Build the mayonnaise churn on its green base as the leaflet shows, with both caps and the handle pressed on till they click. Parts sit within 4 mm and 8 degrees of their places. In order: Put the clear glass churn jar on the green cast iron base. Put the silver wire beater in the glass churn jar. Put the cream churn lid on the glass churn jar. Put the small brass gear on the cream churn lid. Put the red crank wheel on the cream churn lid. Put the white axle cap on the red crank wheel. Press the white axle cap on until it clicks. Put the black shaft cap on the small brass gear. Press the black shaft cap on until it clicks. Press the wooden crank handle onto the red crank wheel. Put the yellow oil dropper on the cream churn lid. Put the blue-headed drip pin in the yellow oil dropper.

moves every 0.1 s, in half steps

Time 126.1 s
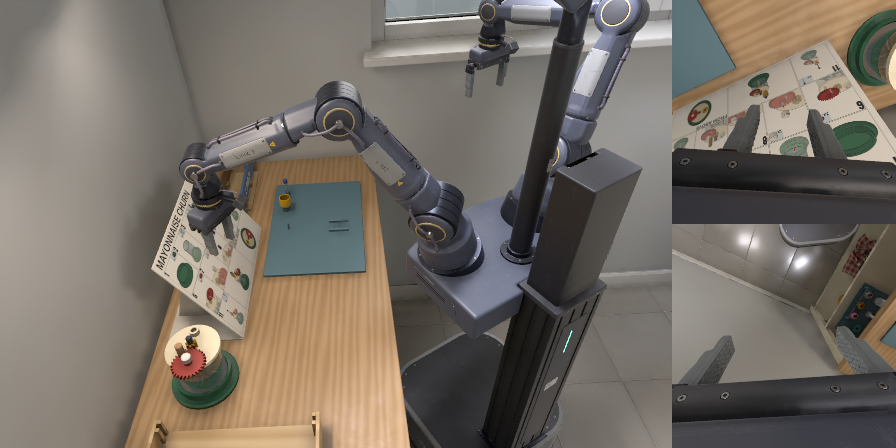C541 R607670587500600500413500451110e663602533 L427697466500600500451500413051e501614465

L530518607500504498500
L530520605500504500500
L532522607502504500500
L530522603502504500500
L530524605500504500500
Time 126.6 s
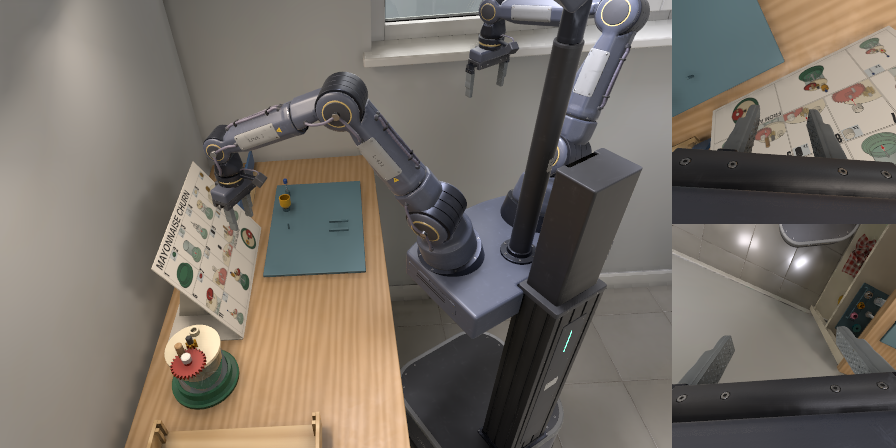C541 R607670587500600500413500451110e663602532 L434703493500600500448500415051e503613472

L530526607500504500500
L530526603500504500500
L530528603502504500500
L530530603502504500500
L530532603500504500500
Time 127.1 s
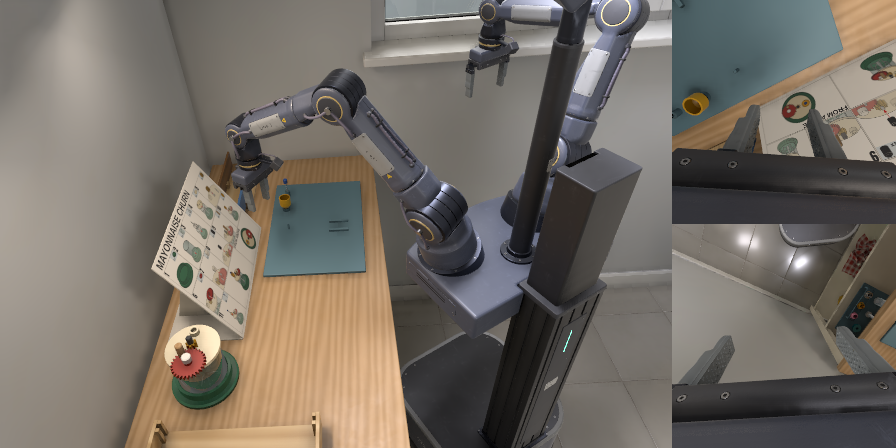C541 R607670587500600500413500451110e663602532 L441710521500600500445500417051e501617485

L530534601500504500500
L530536603500504502500
L528540601502504502500
L526540595502504500500
L525542585502504500500
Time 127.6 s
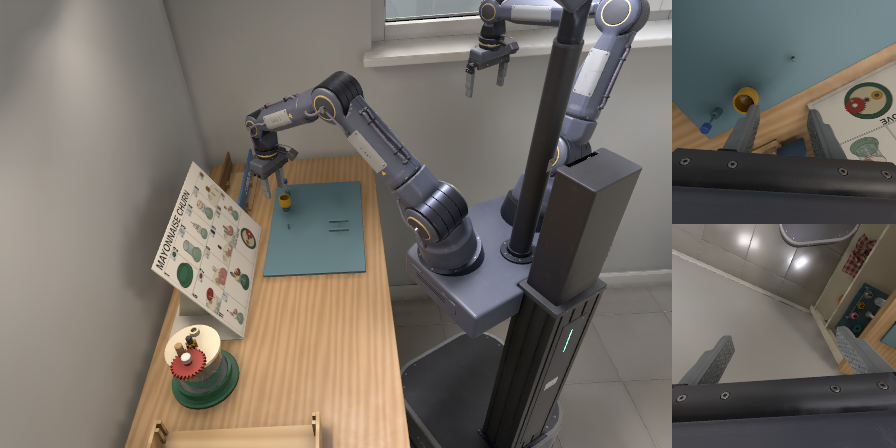C541 R607670587500600500413500451110e663602532 L448721547500600500442500418051e500626501

L523542575500504500500
L516540555500504500500
L511536534500504500500
L505522514
L504508504
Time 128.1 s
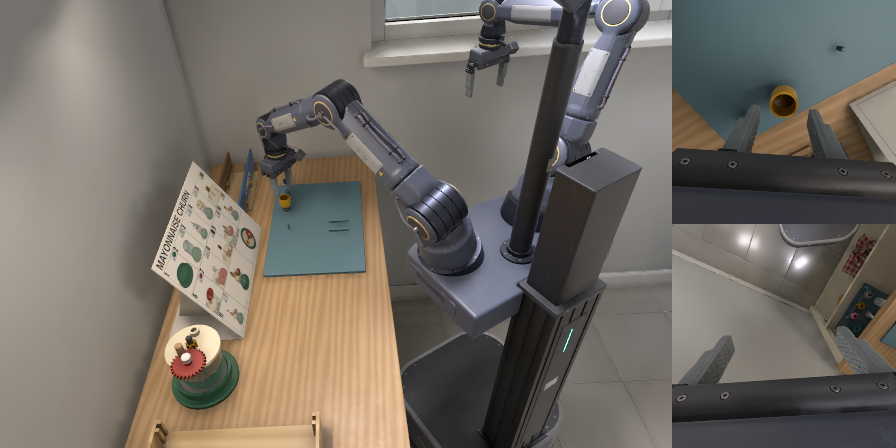C541 R607670587500600500413500451110e663602532 L451730560500600499440500420051e499634510

hold
hold
L500498498
hold
L498498498
L498498496
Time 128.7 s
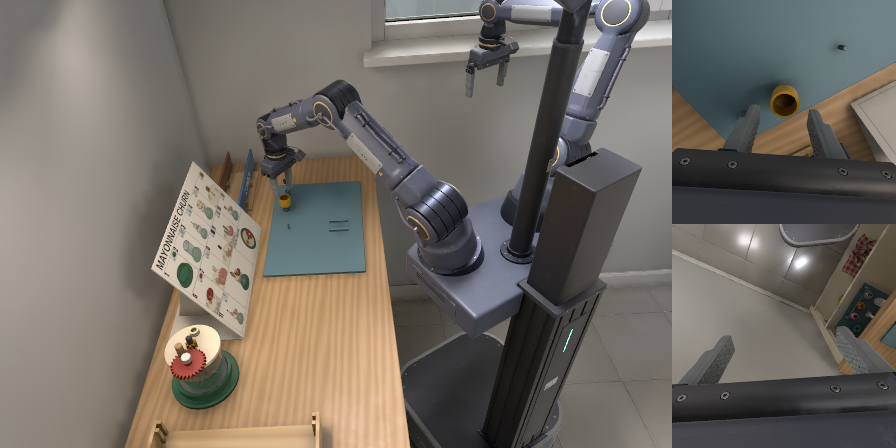C541 R608670587500600500413500451110e663602532 L451730560500600500440500420051e499634510

hold
hold
hold
L502516500
L504532498
L504546498
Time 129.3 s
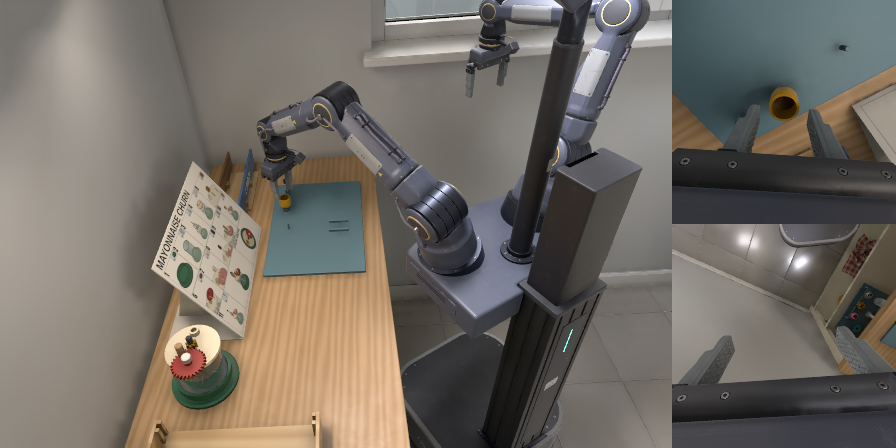C541 R608670587500600500413500451110e663602532 L451732560500600500439500420051e499636511

L502544498502500500500
L502536498
L500522498
L502510498
hold
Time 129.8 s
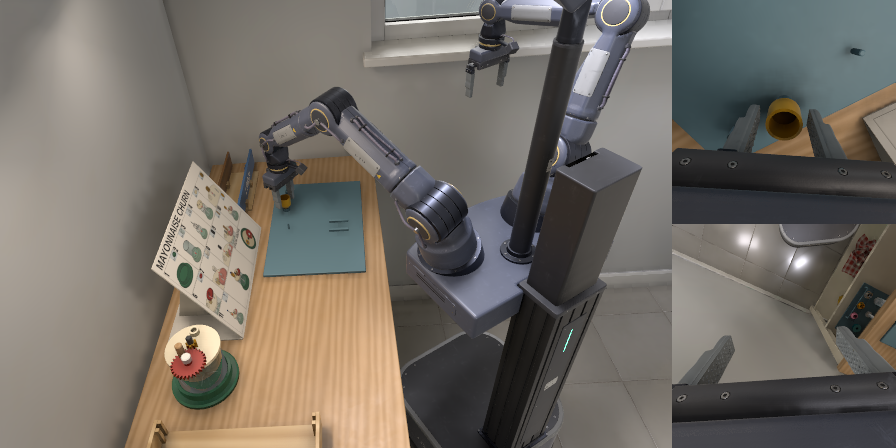C541 R607670587500600500413500451110e663602532 L451742560500600500440501420051e497639512

hold
L500498498500500500474
hold
hold
L502498500
hold
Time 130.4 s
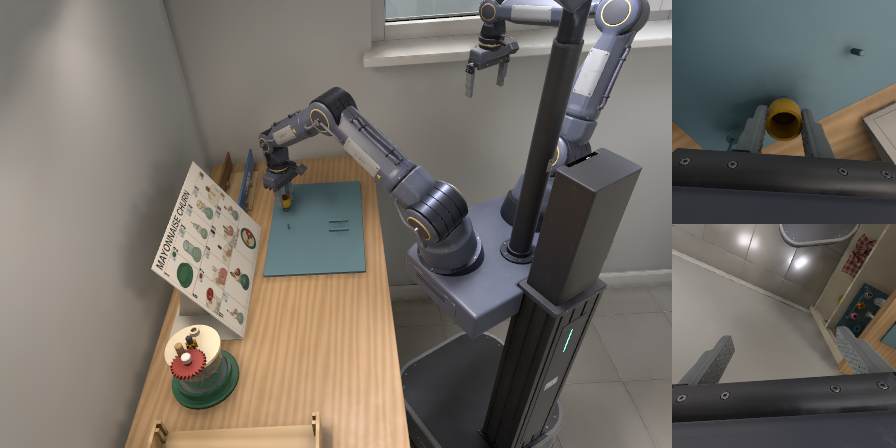C541 R607670587500600500413500451110e663602532 L451742560500600500440501420035e497640512

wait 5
L502498500
L504498500
hold
hold
L504478500
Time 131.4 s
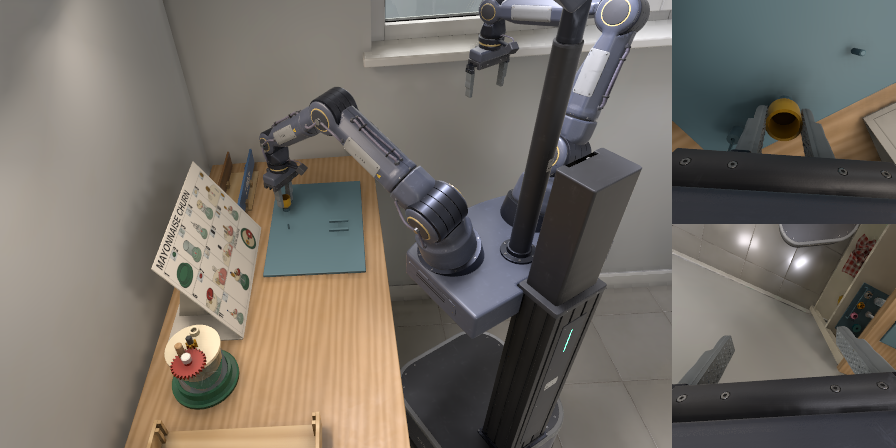C541 R607670587500600500413500451110e663602532 L451742560500600500440500420035e497640513

L502456498
L498434488e515466485
L495428472
L486430443
L479438417500502500500
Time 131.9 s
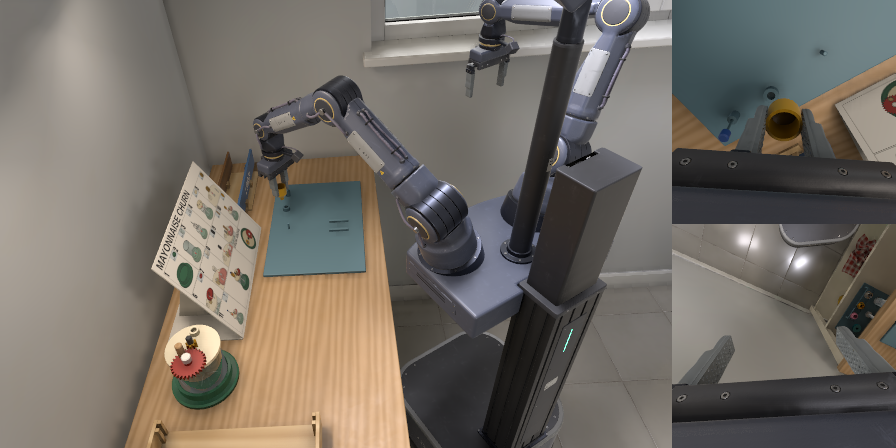C541 R608670587500600500413500451110e663602532 L449726552500600501439500420035e500630507

L474448401
L474452401
L474456399
L474458399
L474458399
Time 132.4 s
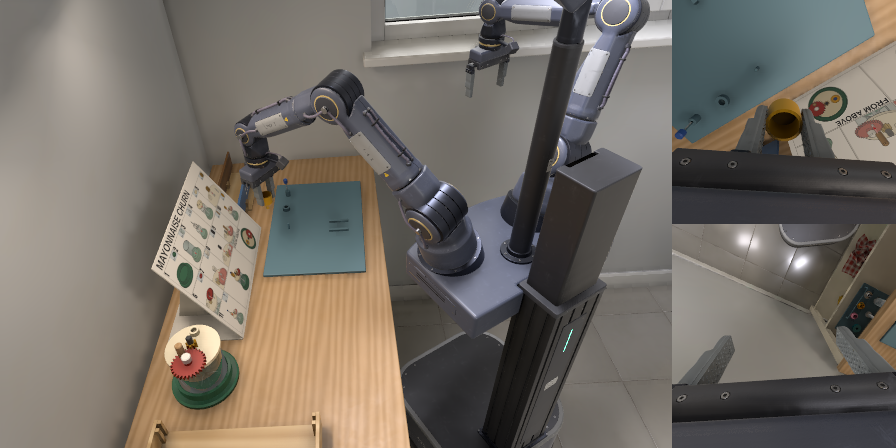C541 R607670587500600500413500451110e663602532 L443715529500600501439501421035e500620490

L474460399
L474460397
L474462395
L472464395
L472466395
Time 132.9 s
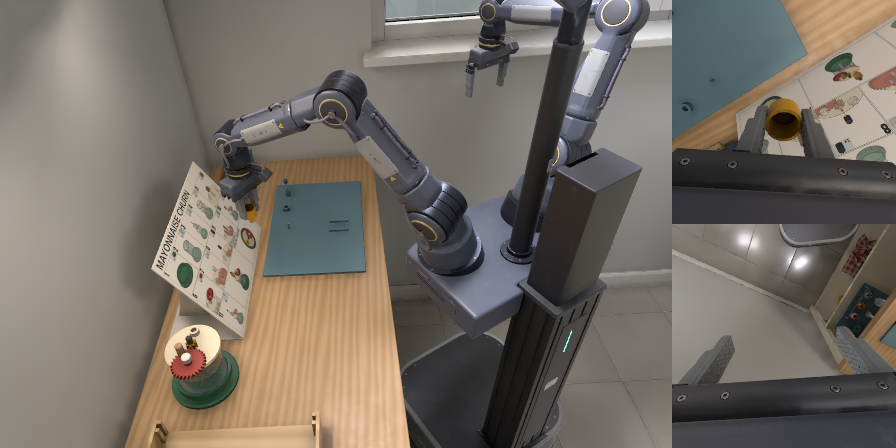C541 R607670587500600500413500451110e663602532 L435705500500600501439501421035e502614476

L472466397
L474466395
L474470395
L472470393
L472472395500502500500
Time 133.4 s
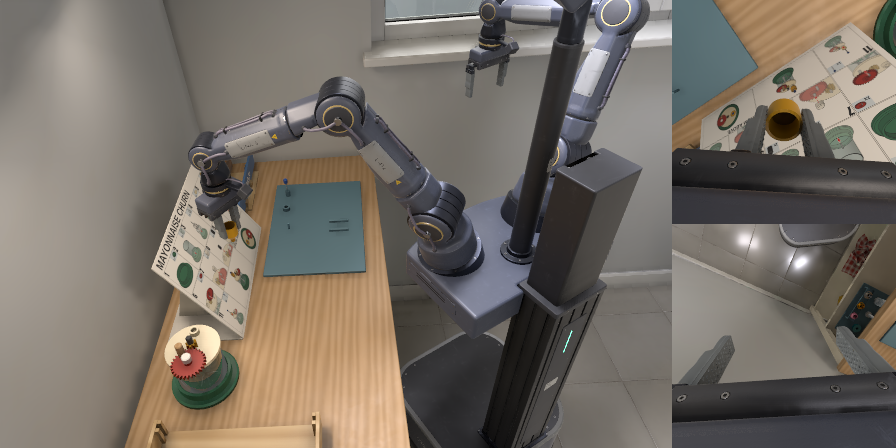C541 R607670587500600500413500451110e663602532 L428697474500600501439501421035e502613467

L474474393
L474476393
L474480391
L472484391
L472488393
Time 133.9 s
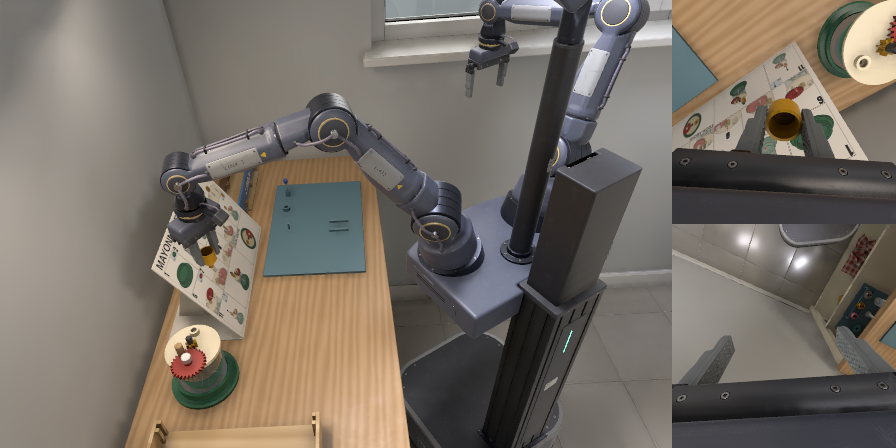C541 R607670587500600500413500451110e663602533 L420692446501600501438501422035e497618460

L472494395
L472502393
L476518399
L478534409498502502500
L485548435
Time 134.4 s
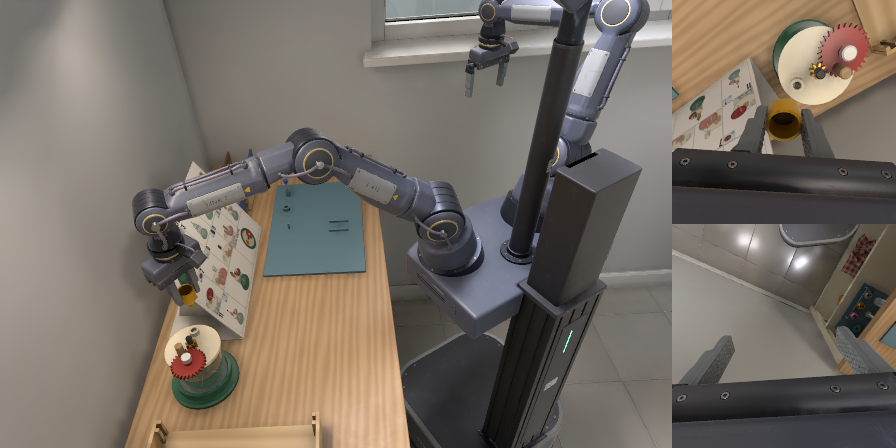C541 R607670587500600500413500451110e663602533 L414696423501600501438501422035e487630451

L492554462
L499546484
L502534496
L504522502
L504512502
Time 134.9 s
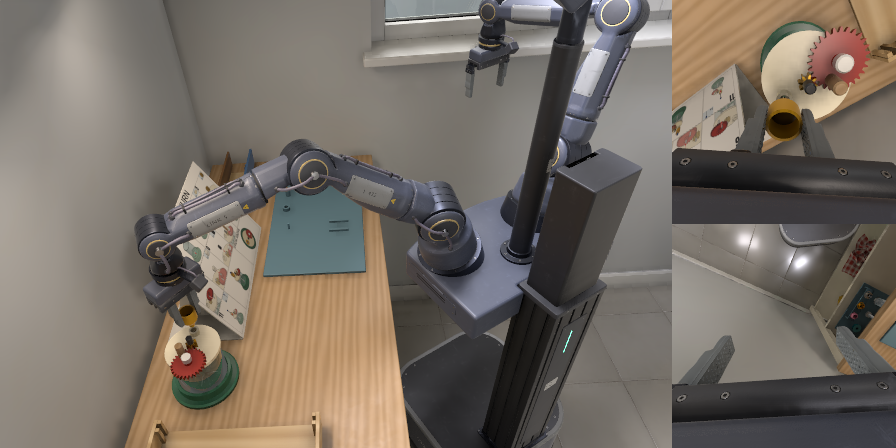C541 R607670587500600500413500451110e663602533 L413707418500600500437500422035e484635449

L502504500
hold
hold
hold
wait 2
L504498498
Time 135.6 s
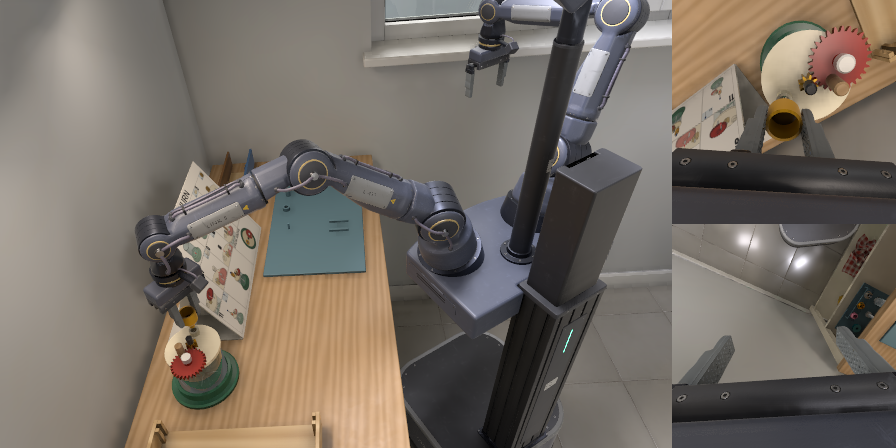C541 R607670587500600500413500451110e663602533 L413707418500600500437500422035e483635449

L504502498
L504506498
L504508500
L504508500
L502508500
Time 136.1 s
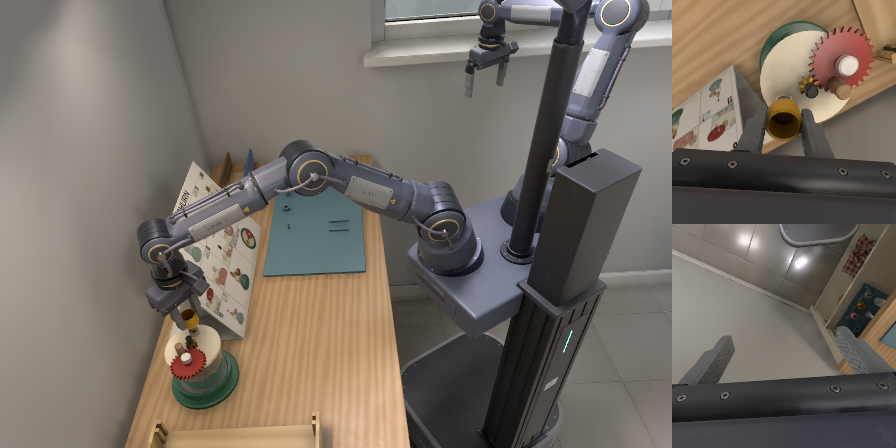C541 R607670587500600500413500451110e663602533 L413709418500600500437500422035e483635449

L502508500
L502510498
L504508498
L504508500
L504508500
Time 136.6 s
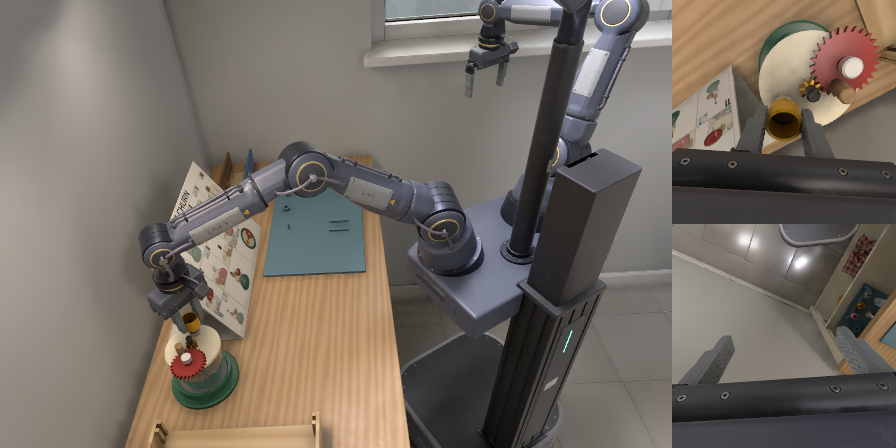C541 R607670587500600500413500451110e663602533 L413712418500600500437500422035e483636449

L502508500
L502506500
hold
hold
L502498500
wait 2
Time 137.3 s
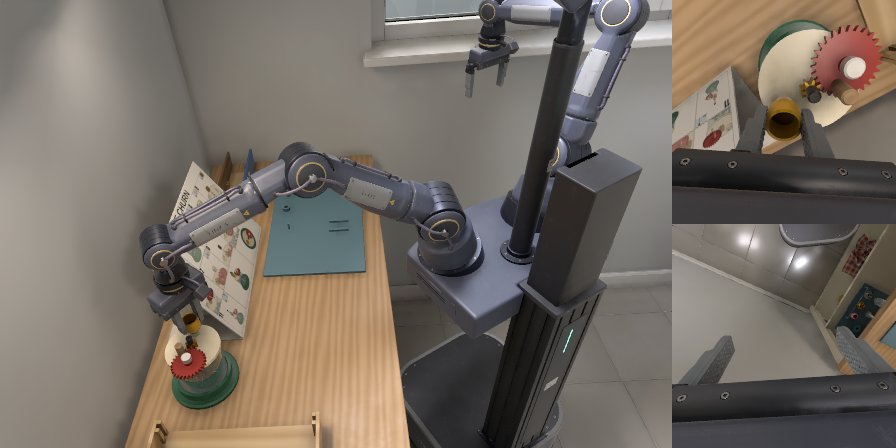C541 R607670587500600500413500451110e663602533 L413713418500600500437500422035e483636449

hold
L502498498500500500510
hold
hold
L504498500
hold
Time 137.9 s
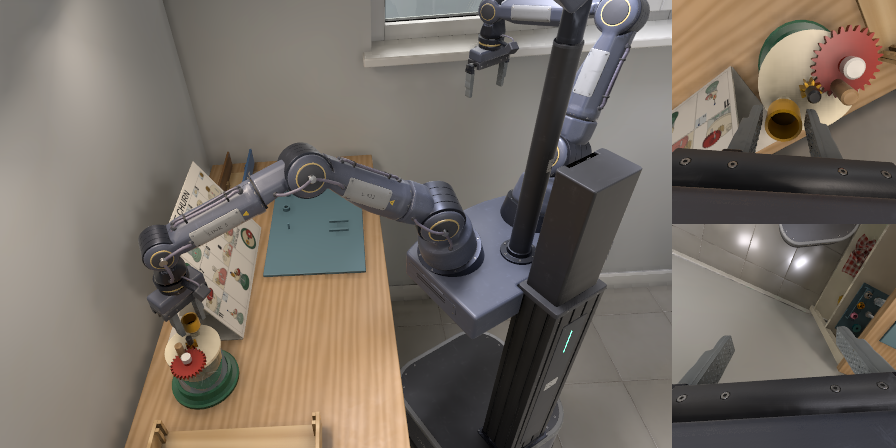C541 R607670587500600500413500451110e663602533 L413713418500600500437500422045e482637448

hold
hold
L502478498
L504454498
L506424506
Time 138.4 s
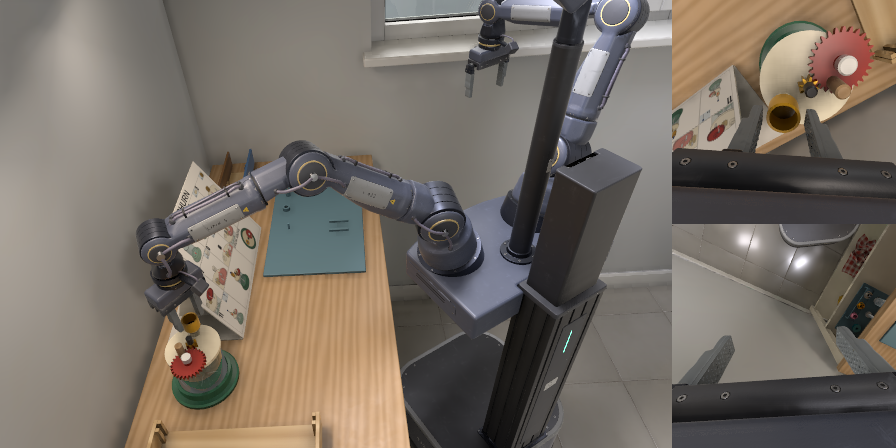C541 R607670587500600500413500451110e663602533 L413708418500600500437500422045e483635448

L509406520502500500484
L514410549
L523436577500500500500
L526462599
L530478609
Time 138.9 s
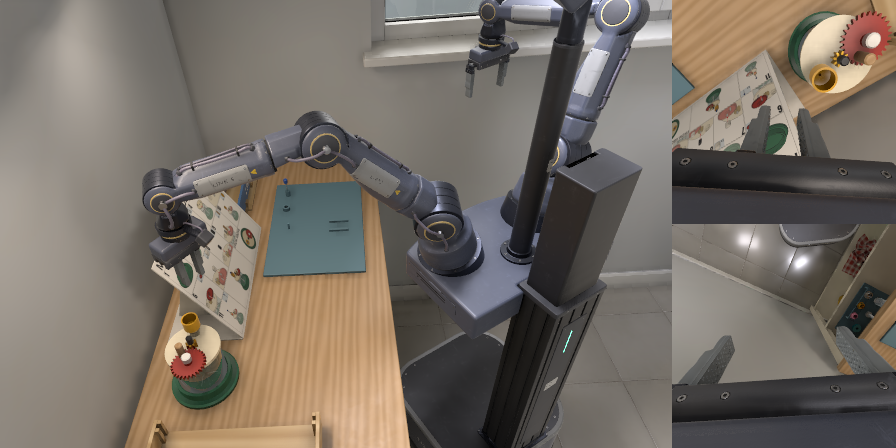C541 R607670587500600500413500451110e663602533 L416691433500600500437500422029e491624455

L530492609
L530498609
L529502611
L529506611
L530510609
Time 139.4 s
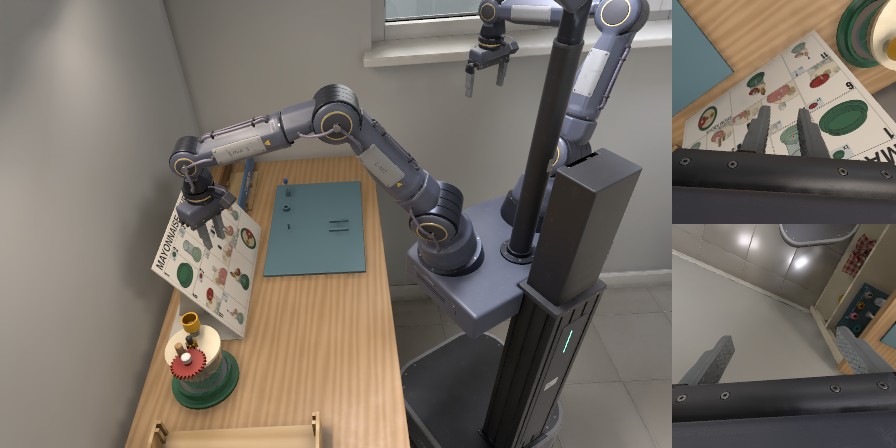C541 R607670587500600500413500451110e663602533 L424692464500600500437500422029e500615463

L531514611
L530514609
L530516609
L530518609
L530520609
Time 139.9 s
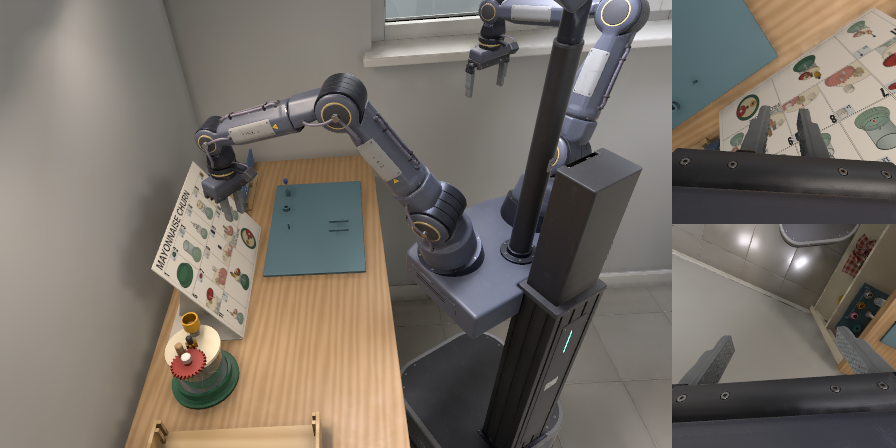C541 R607670587500600500413500451110e663602533 L431696492500600500437500422029e502613470

L528522609
L528524607
L528526607
L528524607
L530526609
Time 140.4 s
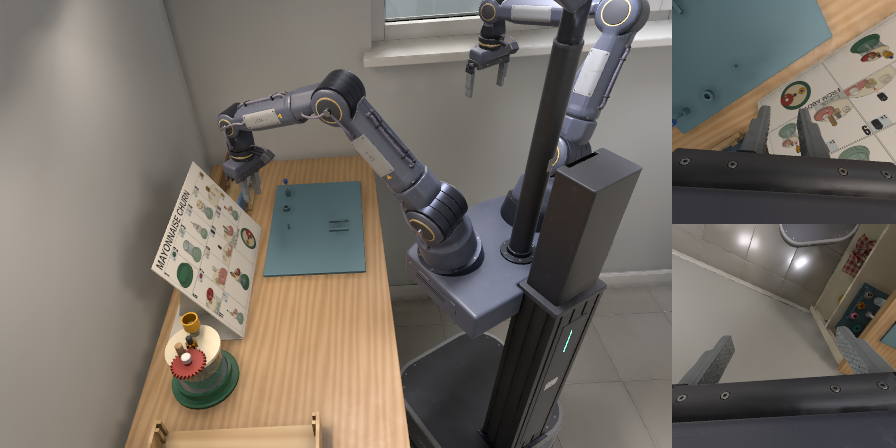C541 R607670587500600500413500451110e663602532 L437703520500600500437500422029e501616482

L528526605
L528530607
L528530607
L528532607
L528532605
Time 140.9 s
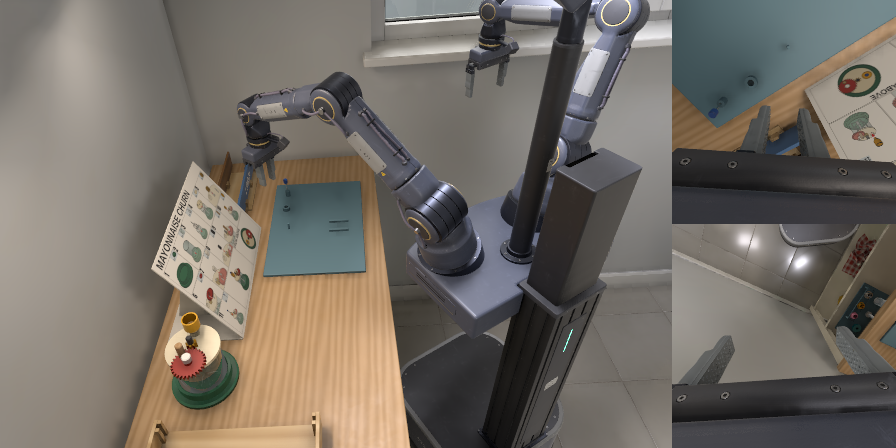C541 R607670587500600500413500451110e663602532 L444711548500600500437500422029e500624498

L528536601500502500500
L530538605
L524538595
L523536585
L517534565
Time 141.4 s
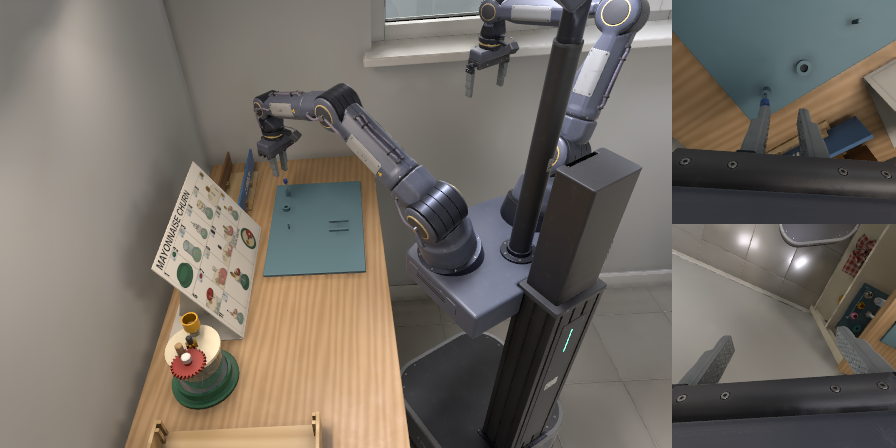C541 R607670587500600500413500451110e663602532 L450720571500600499437500423029e500639515

L514532549
L507520528
L504508510
hold
hold
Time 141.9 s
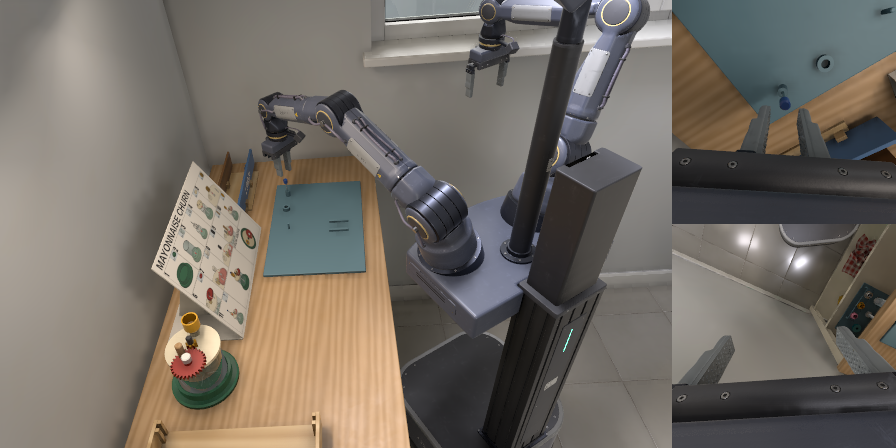C541 R608670587500600500413500451110e663602532 L452725578500600500437500423029e500645520

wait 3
L500498496
hold
hold
L500498498
hold
L502502498
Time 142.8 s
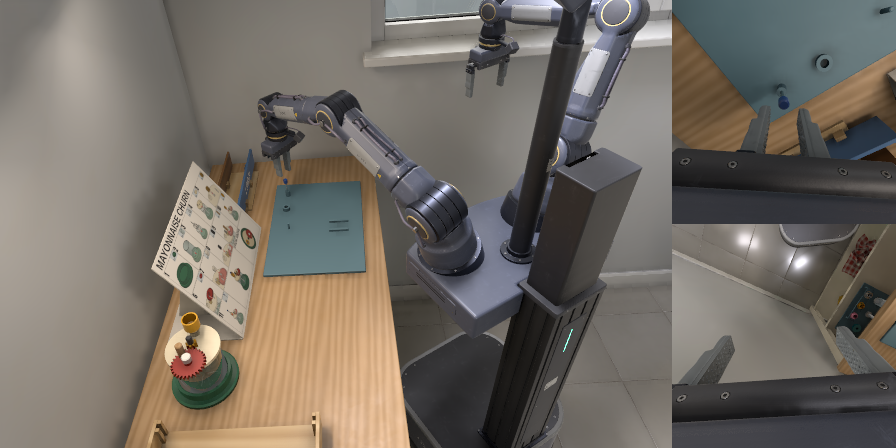C541 R608670587500600500413500451110e663602532 L451725578500600500437500423029e500645520

L502516498
L502530498
L502540498
L502540498
L500532498
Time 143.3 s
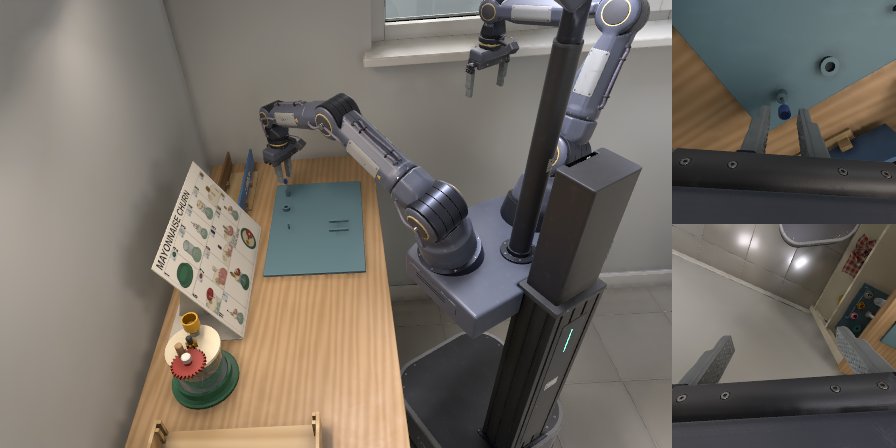C541 R607670587500600500413500451110e663602532 L452733578500600500437500423029e499648521

L500518498
hold
hold
L502498498502500502472
hold
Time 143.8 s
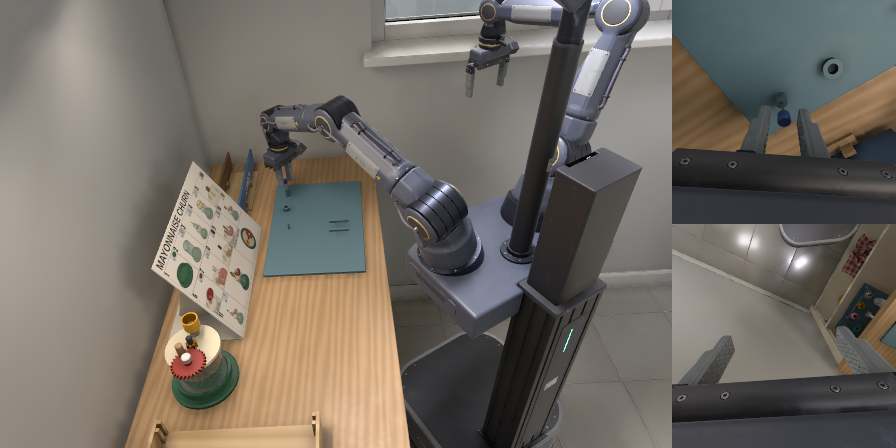C541 R608670587500600500413500451110e663602532 L451735578500600500437500423029e499649521

L500498498500500500500
hold
hold
hold
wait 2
L500478498
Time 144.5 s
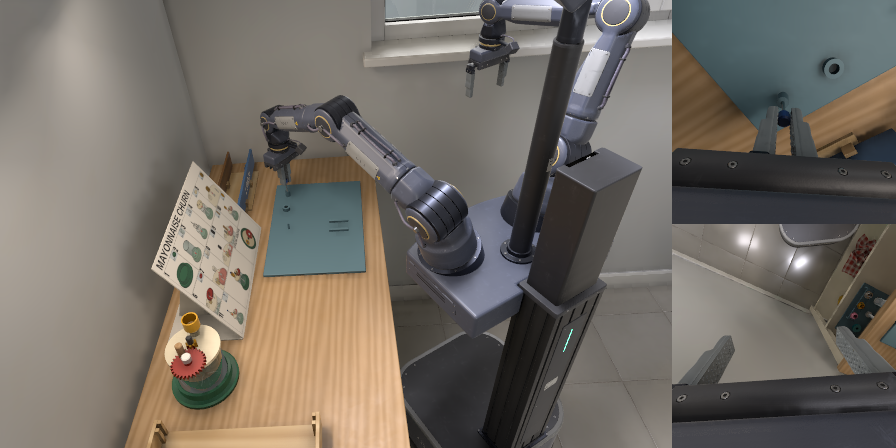C541 R608670587500600500413500451110e663602532 L451735578500600501437501423013e499649521

L500456496
L498432488500496502500
L497422474500490502500
L490428448500488500500
L483442419500488498500
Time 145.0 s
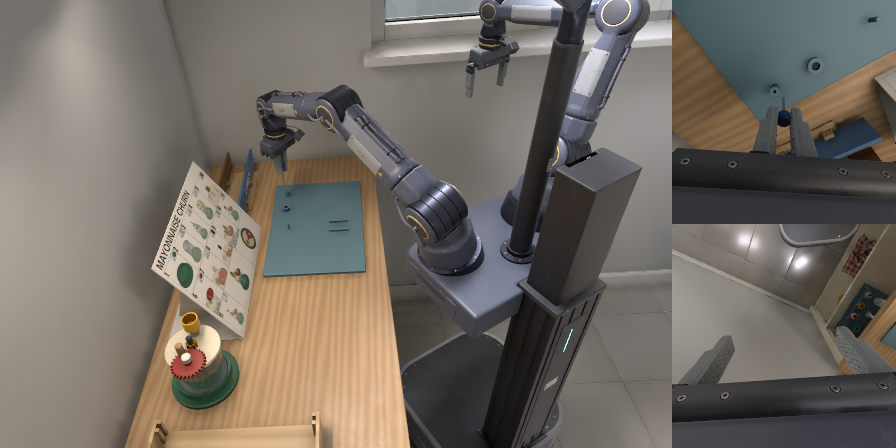C541 R608670587500600500413500451110e663602532 L451722574499600500440500420013e500639516

L476454399500488498500
L476460395500488500500
L476464391498488500500
L478468395500488500500
L476470393500488500500
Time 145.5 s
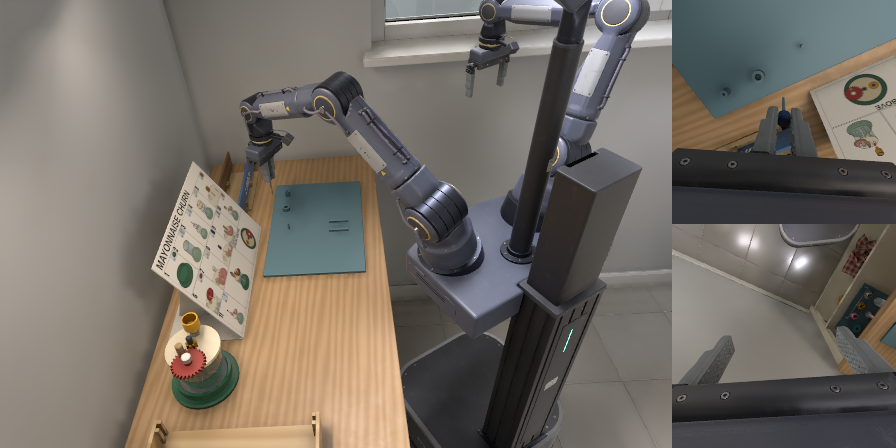C541 R607670587500600500413500451110e663602532 L445711549500600500449500414013e500624498

L474470391500488500500
L476472393498488500500
L477474389498488500500
L476474391500488500500
L476474393500488500500
